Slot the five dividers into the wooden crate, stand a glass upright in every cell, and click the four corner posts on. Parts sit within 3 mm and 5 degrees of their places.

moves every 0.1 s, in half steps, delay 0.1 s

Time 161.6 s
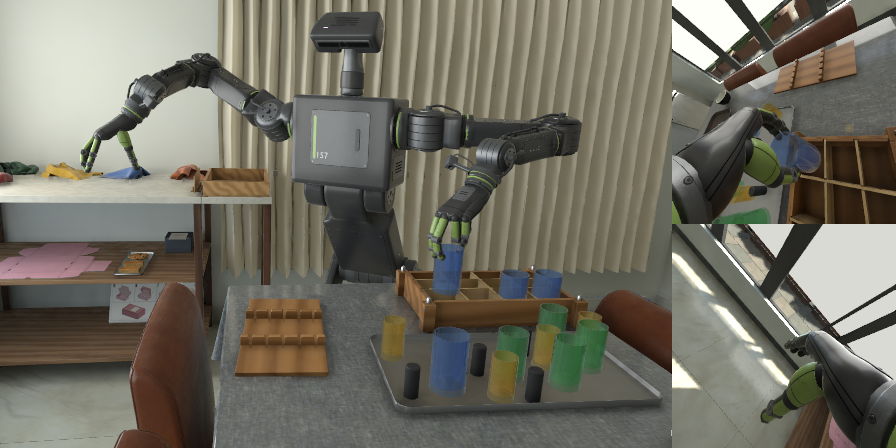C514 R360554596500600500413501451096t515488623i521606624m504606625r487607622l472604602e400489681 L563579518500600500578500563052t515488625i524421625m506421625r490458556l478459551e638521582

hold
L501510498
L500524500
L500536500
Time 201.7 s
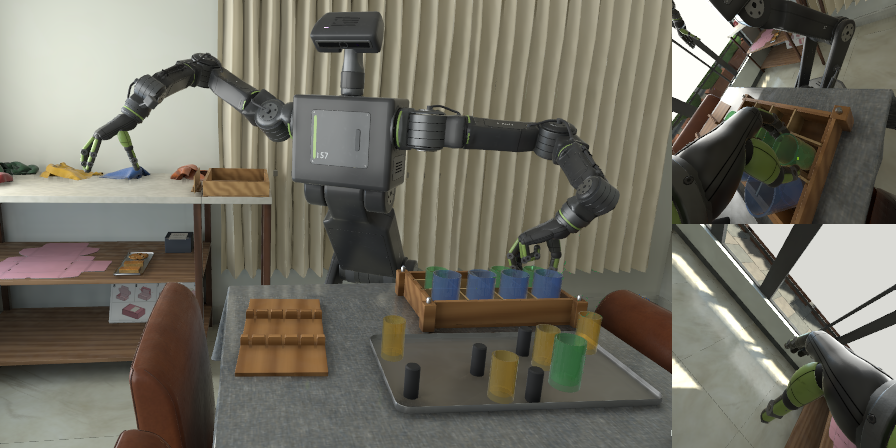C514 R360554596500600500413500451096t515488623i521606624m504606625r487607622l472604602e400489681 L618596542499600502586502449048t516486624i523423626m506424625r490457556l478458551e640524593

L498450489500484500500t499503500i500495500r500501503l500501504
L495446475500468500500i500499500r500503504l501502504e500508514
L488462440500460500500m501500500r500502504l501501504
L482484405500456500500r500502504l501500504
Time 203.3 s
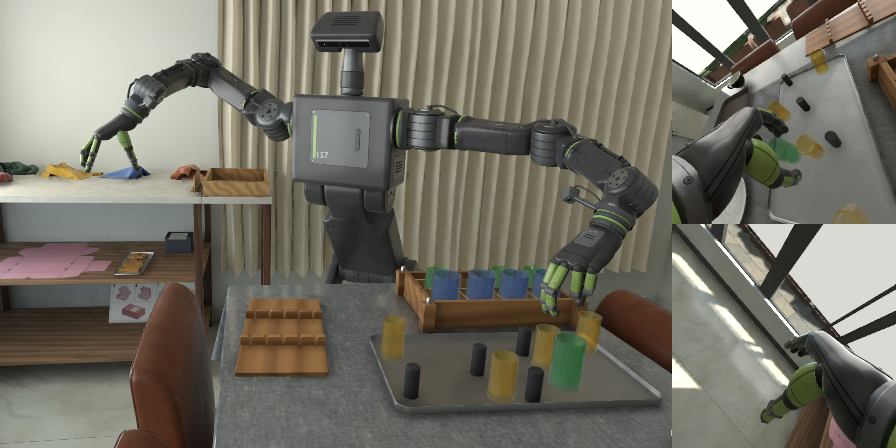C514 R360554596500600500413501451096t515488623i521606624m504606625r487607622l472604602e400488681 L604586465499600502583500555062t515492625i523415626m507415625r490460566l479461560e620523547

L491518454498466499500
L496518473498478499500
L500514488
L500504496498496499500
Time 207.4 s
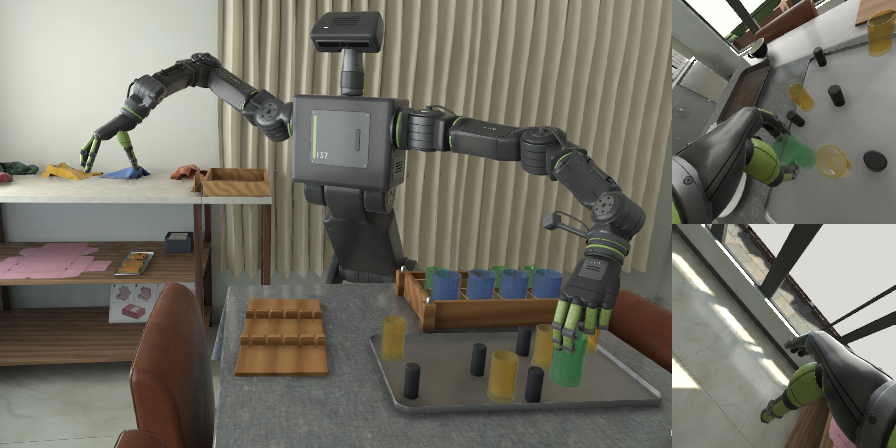C514 R360554596500600501413501451096t515488623i521606624m504606625r487607622l472604602e400489681 L603595454501600501566499575043t515484624i524426625m506426625r490460561l479460555e614527541

L497420508500530500500
Re500500500 L491408521500536500500r500499498l500499498e497466498
L488408545500540500500e520464517
L481418574500540500500e546472546
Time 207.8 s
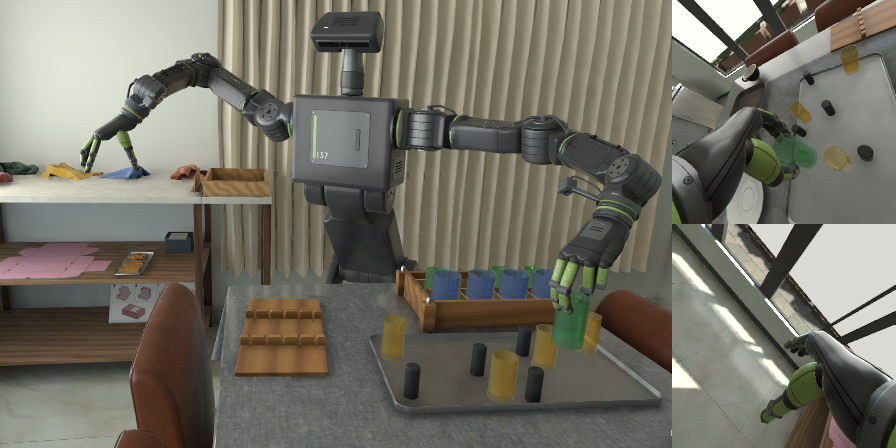C514 R360554596500600501413501451096t515488623i521606624m504606625r487607622l472604602e400489681 L601577456501600500581499558043t515484624i524426625m506426625r491460558l479459553e614521540

L475438598502540501500r499499499l500499499e559484564
L471460612502540501500
L470480616502540501500
L469492618502542501500r500499499l500500499
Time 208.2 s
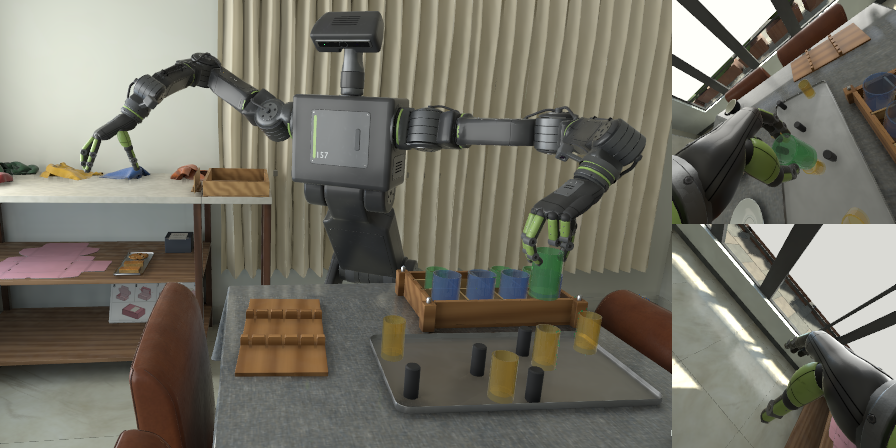C514 R360554596500600500413501451096t515488623i521606624m504606625r487607622l472604602e400488681 L596566477501600500595499531043t515484624i524426625m506426625r490459557l478458552e625518553

L467496619502542501500
L467498619502540501500
L467500619503540499500
L467500619503540499500
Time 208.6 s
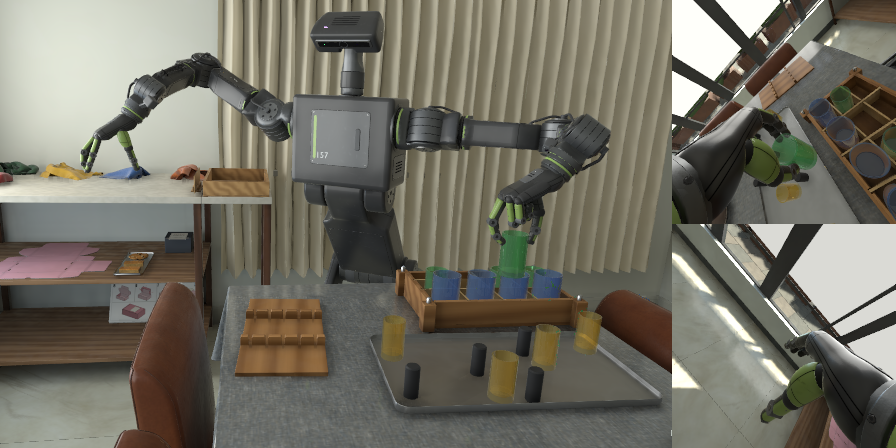C514 R360554596500600500413501451096t515488623i521606624m504606625r487607622l472604602e400488681 L589565502501600499600499501043t515484624i524426625m506426625r490458556l478458551e634522568

L467500619502542501500e517526556
L467500619503542502500
L470512607503540502500
L477534585502540501500
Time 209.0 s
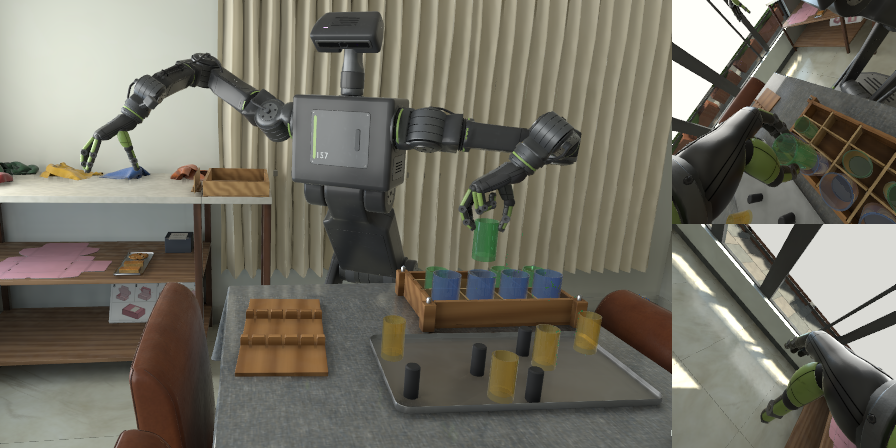C514 R360554596500600500413501451096t515488623i521606624m504606625r487607622l472604602e400489681 L582566527501600499596499471043t515484624i524426625m506426625r490458556l478458551e638527580

L484550554503536499500
L494560525504528500500
L497554505502516501500
L498540499
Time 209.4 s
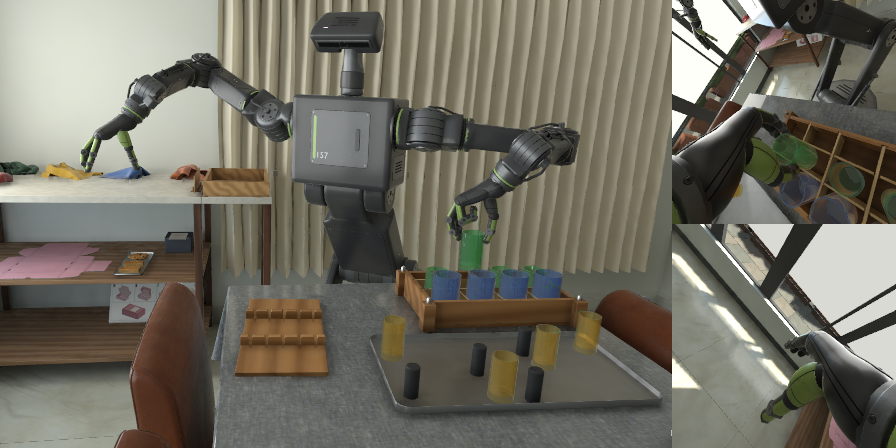C514 R360554596500600500413500451096t515488623i521606624m504606625r487607622l472604602e400489681 L579577537500600500586500449043t515484624i524426625m506426625r490458556l478458551e639527583

L500524500500502500500
L500512500
hold
hold
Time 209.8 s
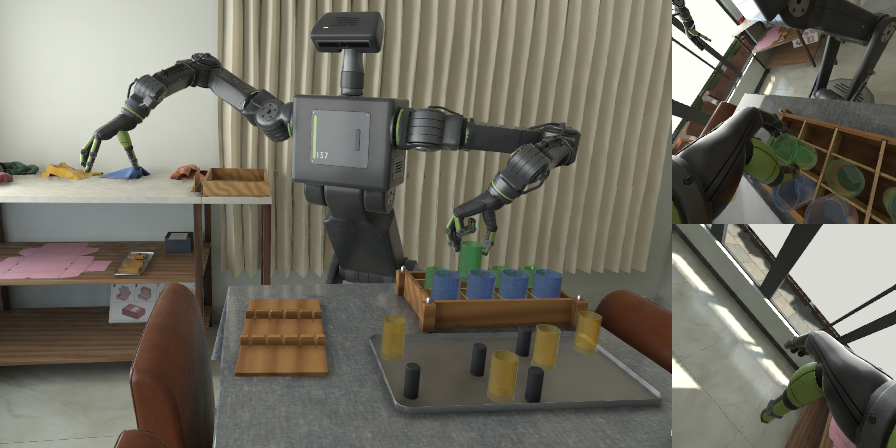C514 R360554596500600500413500451096t515488623i521606624m504606625r487607622l472604602e400489681 L579582537500600500585500448043t515484624i524426625m506426625r490458556l478458551e638527582

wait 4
L499500497
hold
hold
hold
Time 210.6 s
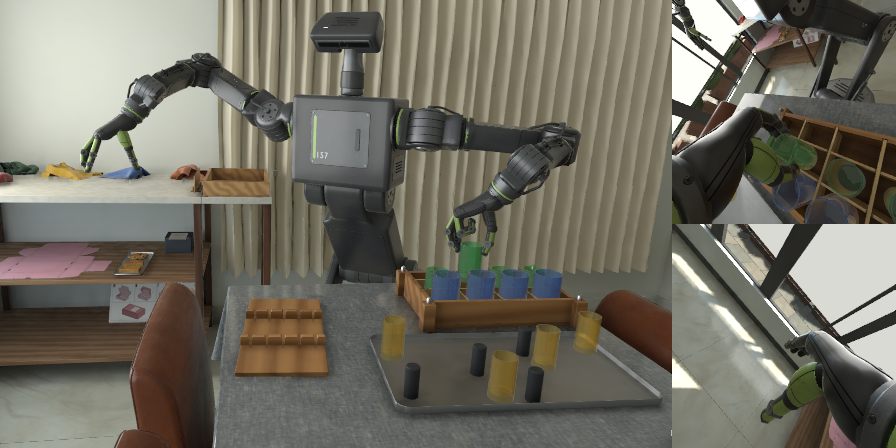C514 R360554596500600500413500451096t515488623i521606624m504606625r487607622l472604602e400489681 L579582537500600500585500448043t515484624i524426625m506426625r490458556l478458551e638527582

L501508498
L500516496
L500526496
L499530497502500501500
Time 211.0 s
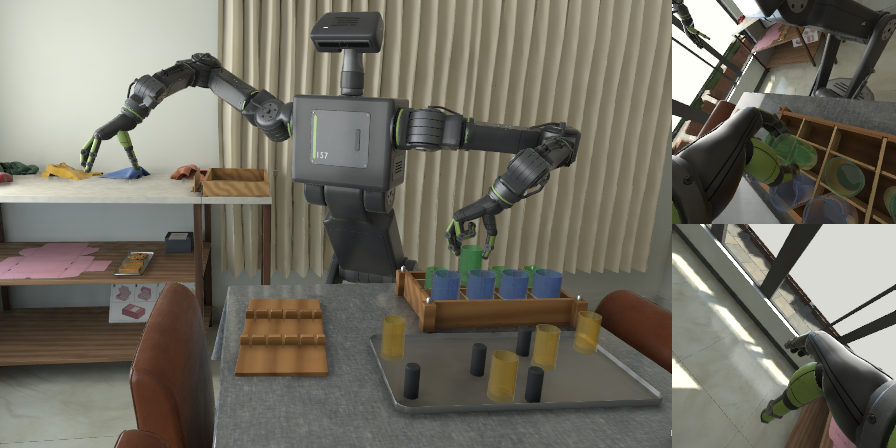C514 R360554596500600500413500451096t515488623i521606624m504606625r487607622l472604602e400489681 L579584537500600500585500448043t515484624i524426625m506426625r490458556l478458551e638526581

L500536500
L500536500
L500532500
L500526500
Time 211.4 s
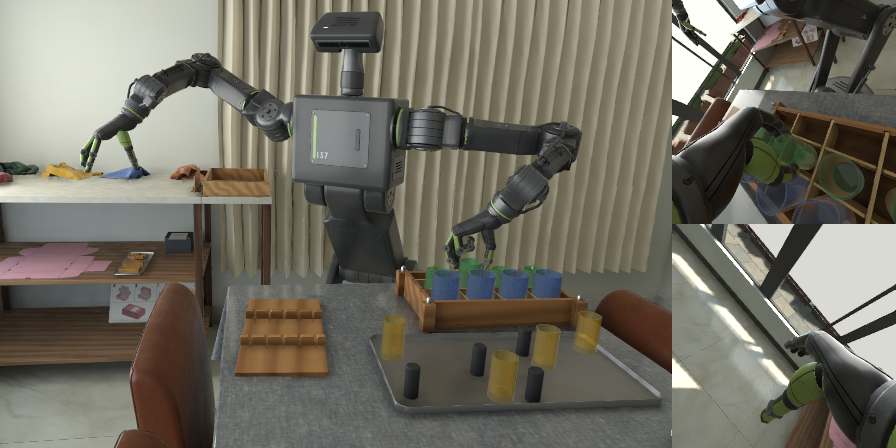C514 R360554596500600500413500451096t515488623i521606624m504606625r487607622l472604602e400489681 L580592537500600501585501448043t515484624i524426625m506426625r490458556l478458551e638526579

L500518500e498506499
L500510500
L500504500
L500502500
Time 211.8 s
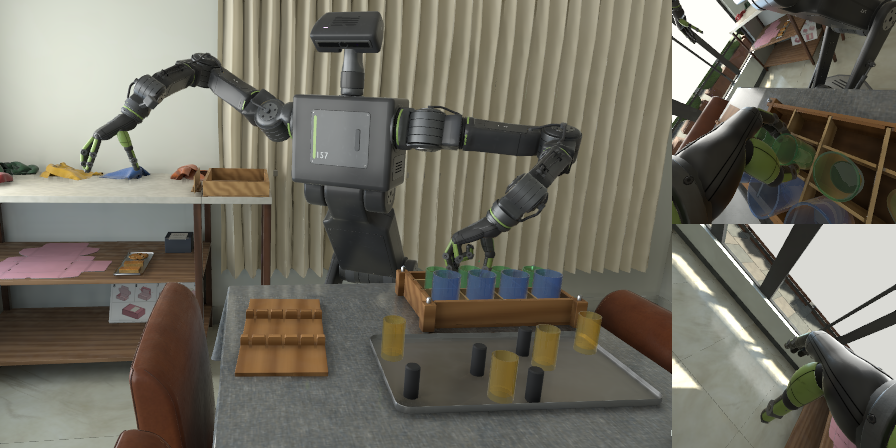C514 R360554596500600500413500451096t515488623i521606624m504606625r487607622l472604602e400489681 L580596537500600501585500448043t515484624i524426625m506426625r490458556l478458551e638526579

hold
L498500499
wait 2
Lt501486498i498507499m500506498r500499500
L500498500t500495500i499502500m500502500
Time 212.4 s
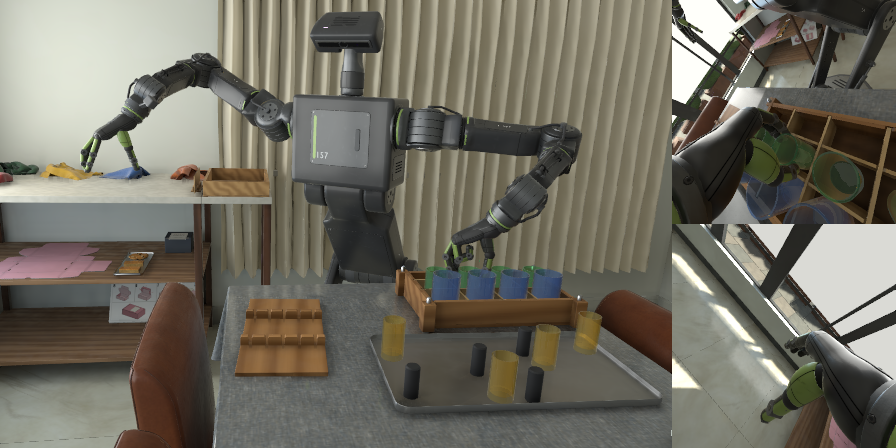C514 R360554596500600500413500451096t515488623i521606624m504606625r487607622l472604602e400489681 L580596537500600501586500448043t515484624i524426625m506426625r490458556l478458551e637526578

Lt500501500i500499500m500499500r500501500
L498496499t500503500i501497500m500497500r500501500
L498480499t500505500i501495500m500495500
L498462496t500508500i500490500m500490500r500500503l500501504
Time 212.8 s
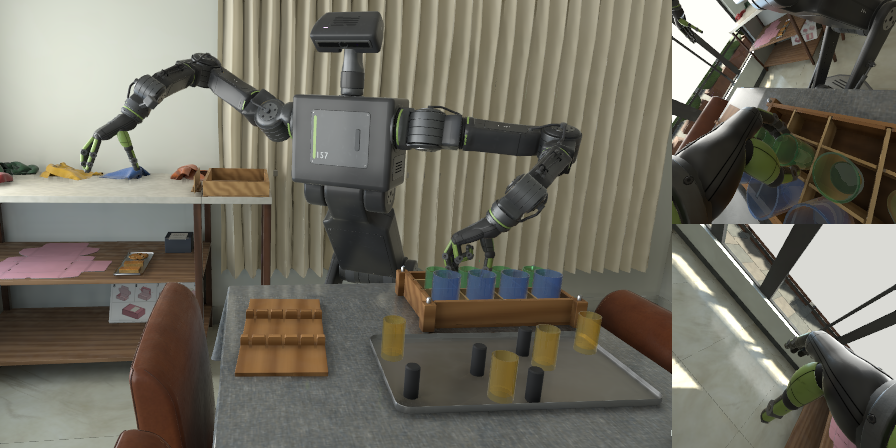C514 R360554596500600500413500451096t515488623i521606624m504606625r487607622l472604602e400489681 L579596537500600501586500448049t515487624i524423626m506423625r490458556l478458551e638526579

L491448487t500505500i500493500m500492500r500501504l500501503
L481444474t500502500i499496500m500496500r500501507l501502506
L458458447t500499500l500500503
L436478418r500500504l500500503
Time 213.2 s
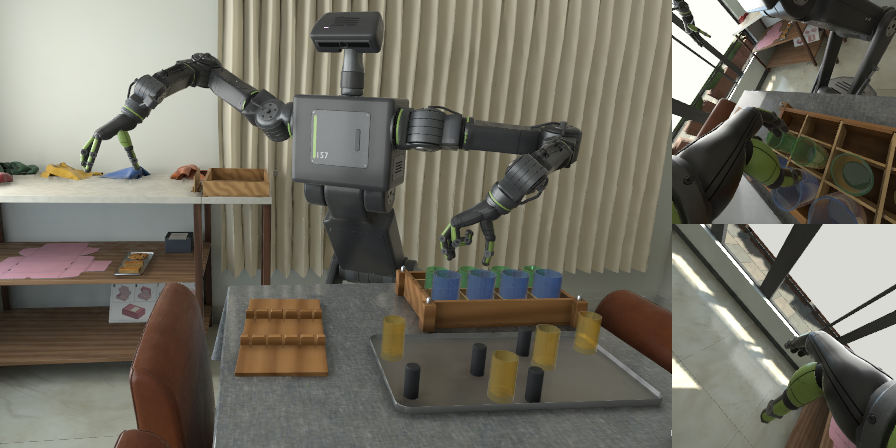C514 R360554596500600500413500451096t515488623i521606624m504606625r487607622l472604602e400489681 L576585533500600501586501448062t515492625i524415626m506415625r490459562l478460556e637526577

L425492402
L420498394r500500502
L419500396l501500501e422472395
L420500399e410474400
